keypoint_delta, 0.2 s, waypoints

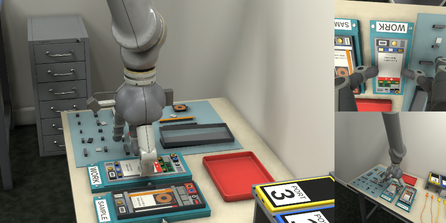R -46 558 922, 0 100 0, -24 0 97, 51, tips 0 -38 162, 30 110 169, 0 35 163, -30 109 169. Base. Camera 590, 1 44 90, 100 -1 0

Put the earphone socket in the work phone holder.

R500500500501500495499500504t500500499i500513490m500501500r500514490 B500500500
